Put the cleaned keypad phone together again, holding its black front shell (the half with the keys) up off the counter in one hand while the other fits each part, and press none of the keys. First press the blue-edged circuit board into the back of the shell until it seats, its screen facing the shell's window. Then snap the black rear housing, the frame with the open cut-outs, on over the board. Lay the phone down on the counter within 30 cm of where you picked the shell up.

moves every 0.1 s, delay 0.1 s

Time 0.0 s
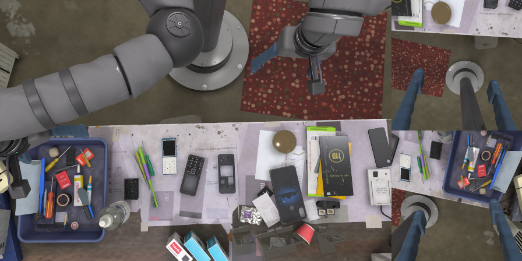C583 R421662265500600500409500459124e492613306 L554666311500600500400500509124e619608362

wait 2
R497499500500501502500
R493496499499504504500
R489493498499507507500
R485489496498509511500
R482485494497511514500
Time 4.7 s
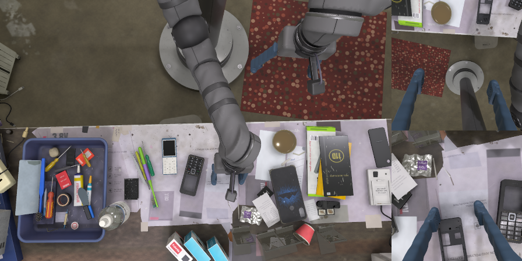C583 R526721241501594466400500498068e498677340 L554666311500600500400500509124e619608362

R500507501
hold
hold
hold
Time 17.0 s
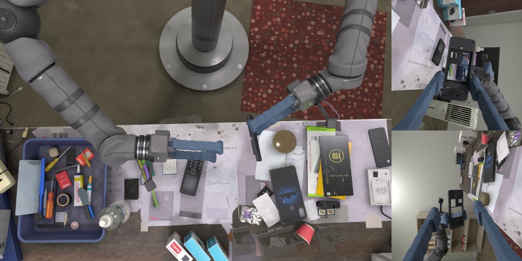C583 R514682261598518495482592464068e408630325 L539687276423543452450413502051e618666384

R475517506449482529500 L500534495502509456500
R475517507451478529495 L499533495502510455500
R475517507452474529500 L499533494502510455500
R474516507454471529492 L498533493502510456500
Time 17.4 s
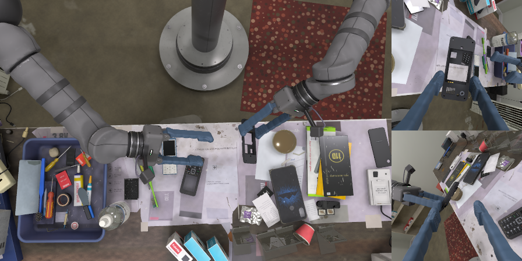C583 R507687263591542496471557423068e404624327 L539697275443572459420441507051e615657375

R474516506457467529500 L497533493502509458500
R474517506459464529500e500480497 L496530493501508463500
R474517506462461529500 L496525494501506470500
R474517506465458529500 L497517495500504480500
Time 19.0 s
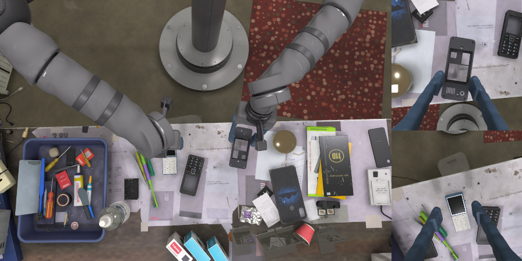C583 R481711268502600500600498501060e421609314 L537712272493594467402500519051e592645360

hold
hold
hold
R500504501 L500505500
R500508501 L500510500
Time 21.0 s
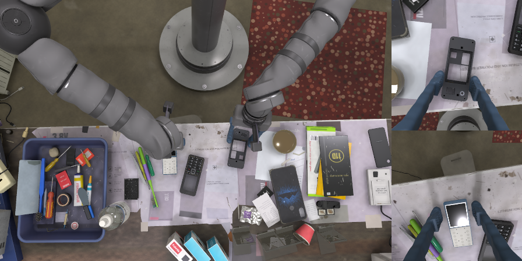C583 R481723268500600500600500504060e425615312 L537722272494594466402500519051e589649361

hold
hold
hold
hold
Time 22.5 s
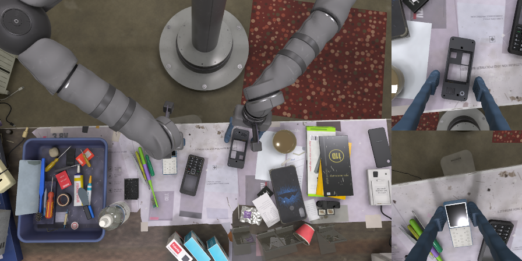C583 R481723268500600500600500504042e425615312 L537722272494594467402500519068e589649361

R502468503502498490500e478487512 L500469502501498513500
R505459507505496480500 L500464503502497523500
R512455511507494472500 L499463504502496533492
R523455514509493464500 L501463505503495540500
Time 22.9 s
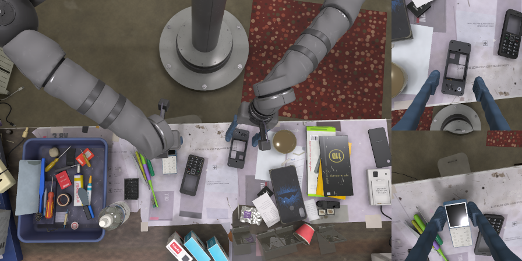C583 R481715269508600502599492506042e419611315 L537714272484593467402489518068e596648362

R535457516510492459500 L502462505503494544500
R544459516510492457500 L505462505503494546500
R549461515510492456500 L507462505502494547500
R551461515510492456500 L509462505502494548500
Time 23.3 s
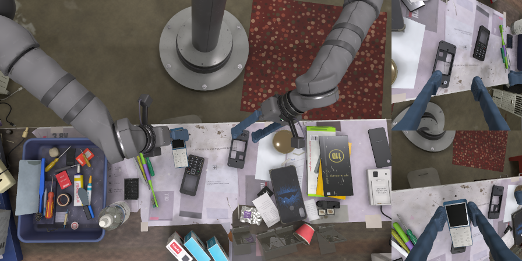C583 R490702274546588514587453511042e408614323 L537702274447578468416447511060e609654370

R552461515510492455500 L511462504502494548500
R552461515510492455500 L511462503503494547500
R551461516511493455500 L511462502503493546500
R549462515510493456500 L504462500503494543500
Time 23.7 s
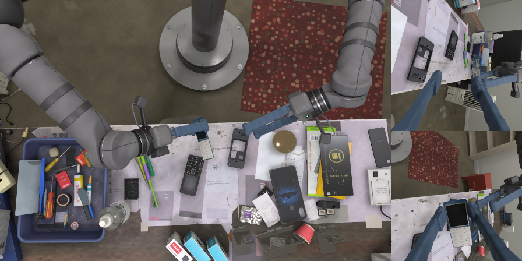C583 R506689279578556528555417510042e409622323 L540690275417544465452413505060e613665380

R545464514510494459500e529537489 L497464497502495537500
R537471511508495466500 L490469495501496528500
R527478509506496475500 L487476494501497518500
R516487505504498485500 L490485496
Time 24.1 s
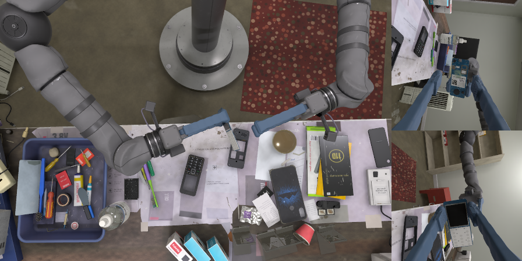C583 R521678283591514539514401503042e417633320 L540678275408508461491400501060e607673384

hold
R503498501 L497497499500500502500
R501499501500500499500
hold
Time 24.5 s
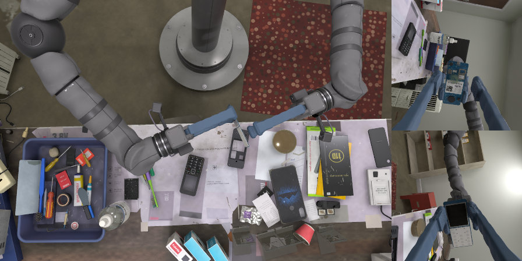C583 R525675285592500540500400500042e421637319 L537675274409500459500400500060e604674384

L500500500
L499500499
L496500498
L491500496
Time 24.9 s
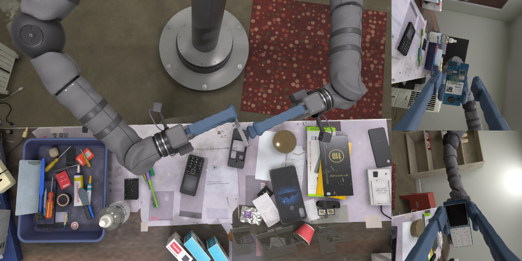C583 R525675285591500540500400500042e421637319 L537675274409500459500400500060e604674383

L486501494499500501500
L483501492
L483501492
L486499494
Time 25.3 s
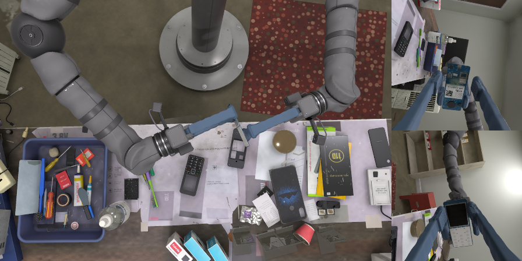C583 R525675285591500540500400500042e421637319 L532675272409499460501400501060e600674381

L490500496500500500500
hold
L497500499
L499500499
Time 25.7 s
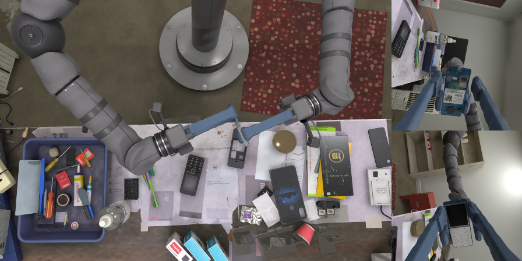C583 R525675285591500540500400500042e421637319 L530675271409499460501400501060e598673380

L500500499500500500468
hold
L500500500
hold
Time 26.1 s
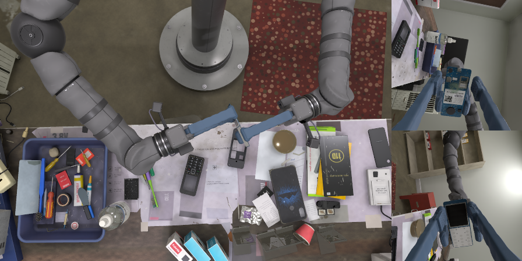C583 R525675285591500540500400500042e421637319 L530675270409499460501400501060e598673380

hold
hold
hold
hold
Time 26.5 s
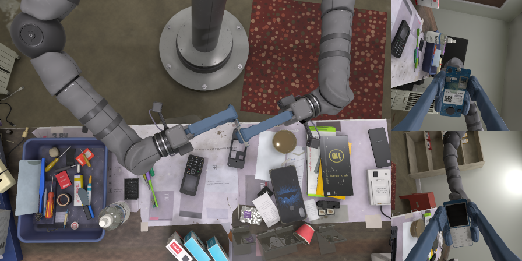C583 R525675285591500540500400500042e421637319 L530675270409498460501400501043e598673380

R500500500500500500518
hold
hold
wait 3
R497501498 L504499502
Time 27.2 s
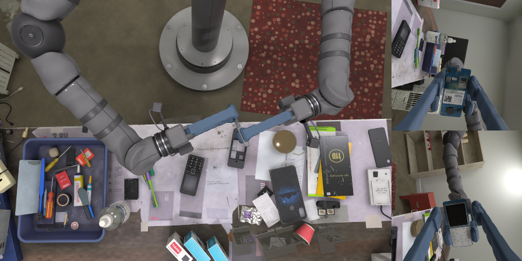C583 R525675285591500540500400500060e421637319 L530675270409499460501400501043e598673380

R492501496 L512497505
R484504491499501502500 L521492510498503497500
R477507486497504507500 L529485516494507494500
R474513479494509514500 L529476519489513487500
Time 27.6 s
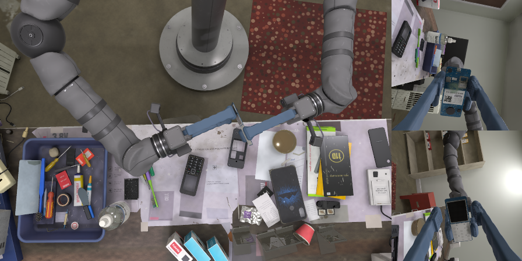C583 R522675283592501540501400500060e420637319 L534674272408499460500400502043e602673381

R476518474491514522500 L524470520483519481500
R479523471488518529500 L517465519478525475500
R482525468487521534500 L512463518475528472500
R482526467486523536508 L509462517474530470500
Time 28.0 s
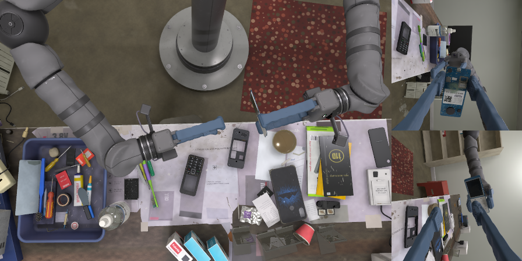C583 R515681276593527525525404508060e410628323 L541664278403513478482404522043e610660374

R483525466485524537500 L508461517473530469500
R483524466484524536500e490461503 L509463516474530469500
R484521467485523534500 L509464514475528471500
R485519469485522532500 L509466513477526473500
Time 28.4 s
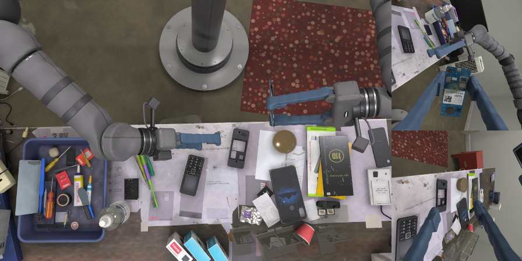C583 R509690266577564497564424511068e406617325 L544652284409542501466424556043e610639363

R485517471486521530500 L508468512478525474500
R485517472487520530500 L509469512478525474500
R484518471486521531500 L509467512478526474500
R482520468485522534500e546486471 L510465512476527472500
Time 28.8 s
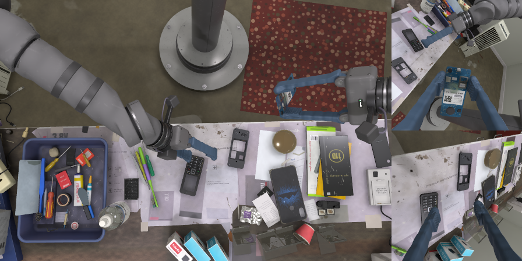C583 R505696257549582472586450503068e413606319 L546642288427567510467452581043e608622358

R483523468484524535500e556501468 L510463512475528471500
R486528469484524535500e569510465 L510463511475528471500
R491529475486522531500 L509468509478524475500
R496528483489517524500 L508474507483519481500
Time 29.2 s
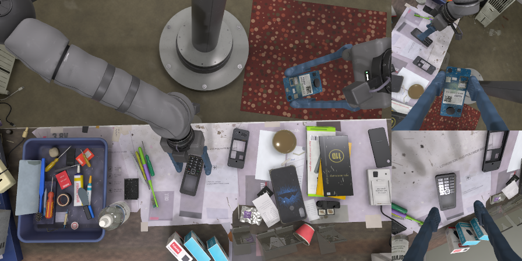C583 R500703249513588454597479489068e426605312 L549632291451587508482480596043e607611357

R498521490492512516500 L505483505489512488500
hold
R499506498498503505500
L500499500500501499500
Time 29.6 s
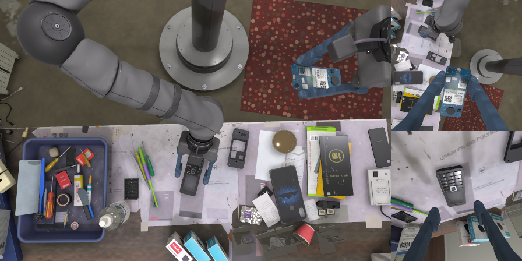C583 R499710244487583445597498475068e443608305 L551625293468595501497498600043e606604357

R500501500
R500501501500500500500 L500500500
hold
hold
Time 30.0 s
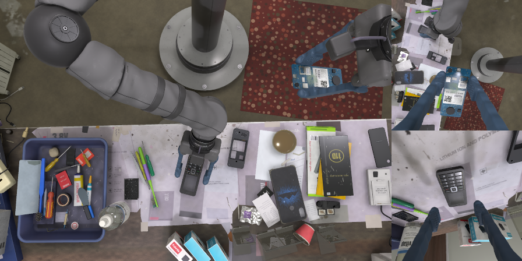C583 R499711244485582445597500475068e445609305 L551625293468595501498498600043e606603357

R500504499
R500508497
R499515496
R499520495
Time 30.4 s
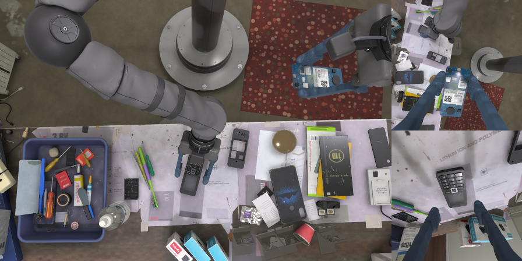C583 R499712244486582445597500475068e445610305 L551625293468595501498498600043e606603357

R498523495
R499522496
R499518497
R500514499
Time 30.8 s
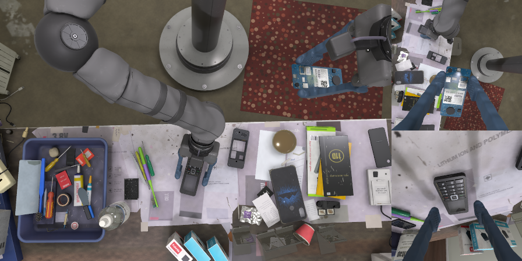C583 R498718242485582445597500475068e447614304 L551625293468595501498498600043e606603357

R500509500
R501505500
R500502500
R500501500
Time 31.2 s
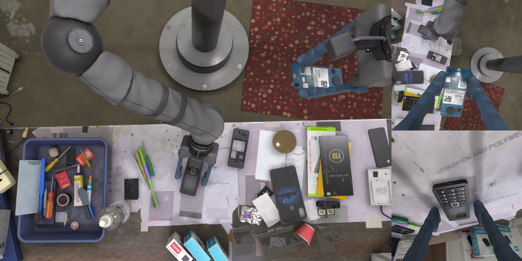C583 R498722242486582445597500475068e448617304 L551625293468595501498498600043e606603357

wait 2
R500501500500500500490
R500501500500500500490
R500501500500500500490
R500501500500500500467
hold
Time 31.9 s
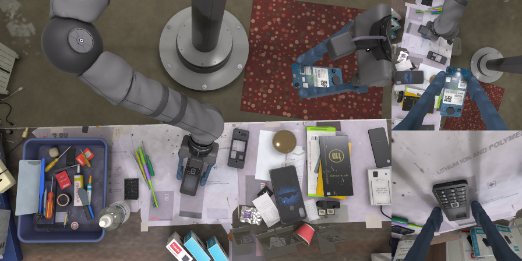C583 R498722242486582444597500475058e448617304 L551625293468595501498498600043e606603357

hold
hold
hold
hold
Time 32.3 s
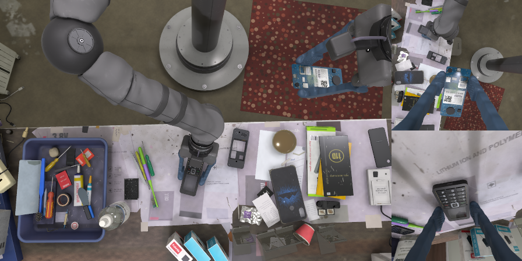C583 R498722242486582444597500475051e448617304 L551625293468595501498498600043e606603357

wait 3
R500496500
R500490500
R500479500502500498500e491484501
R500469502505500494500e482478503
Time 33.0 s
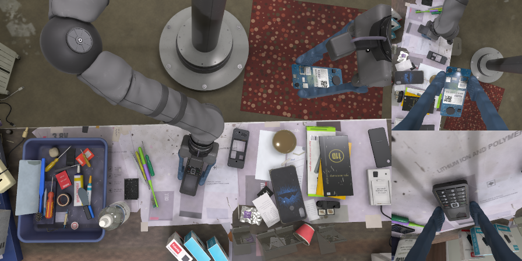C583 R498719242486582445597500475050e447615305 L551625293468595501498498600043e606603357

R500462504511501487500
R501459508517502480500
R505458512523502472500
R511459517527502466500
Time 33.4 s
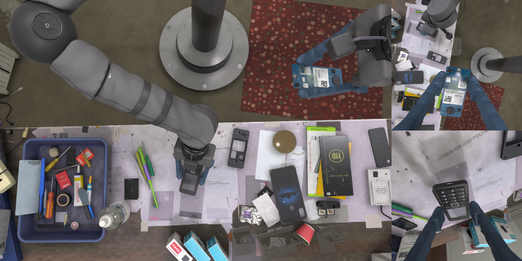C583 R499708244500591458595487472050e435608308 L551625293468595501498498600043e606603357

R518460520529502462500
R524462523530503461500
R529463524530503460500
R531463525530503460500
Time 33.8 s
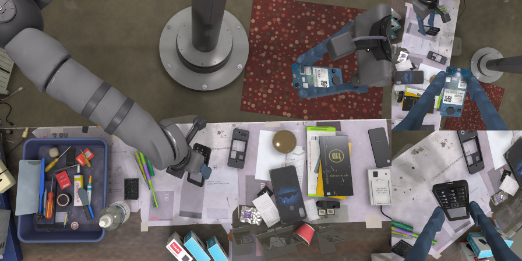C583 R504697250532593484586464463050e424609312 L551625293468595501498498600043e606603357

R531462525530503460500
R531462526530502460500
R530461525531502460500
R530461525531502460500
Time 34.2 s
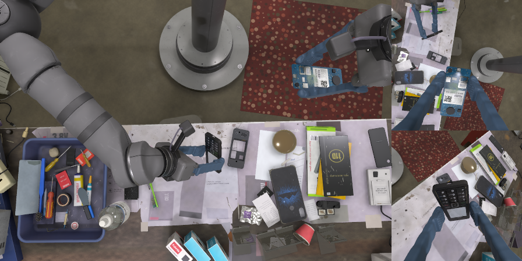C583 R513686259567573510565448445050e419617315 L551625293468595501498498600043e606603357

R529461525531503460500
R529461525531503460500
R528461524531503461500
R527461523531503461500e508538506
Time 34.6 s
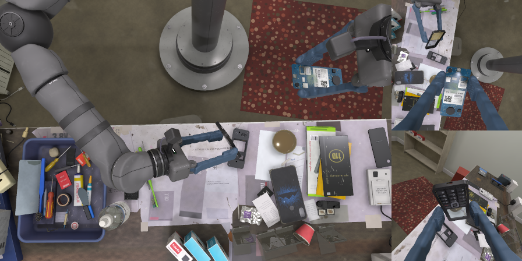C583 R524672268592527527538448423050e420630317 L551625293468595501498498600043e606603357

R526461523531503461500 L498501499
R525461523531503460500 L495501497
R524461522531503460500 L486504491
R524462522531503461500 L477506485
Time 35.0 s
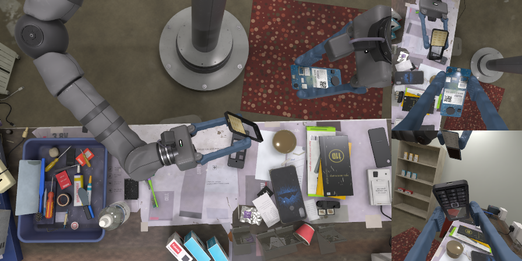C583 R532659275594478525516465408050e423642320 L550626292468595501498498600043e604603356

R523464521531503462500 L468511480
R520467519529502465500 L463514478
R516474515524502471500 L465517481
R512481511518501478500e517527509 L470518484
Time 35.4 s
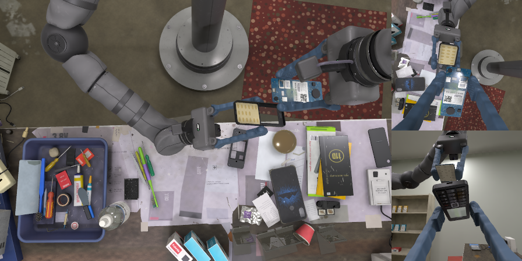C583 R539648281578439509505491401050e428657324 L539629286468595502498497600043e591603353

R507489507511501487500 L478516489
L485513493
L491508496
hold
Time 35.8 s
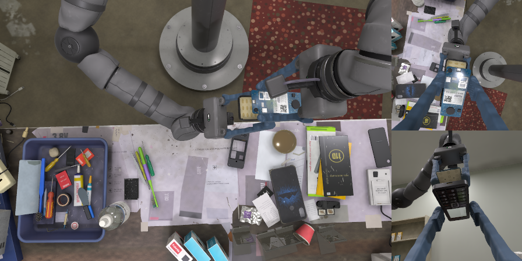C583 R540645282571430502503500400050e431660326 L534634283468595502498498600043e586604352

hold
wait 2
L500502500500500501500
L500504500501500502500
L499507500501500503500
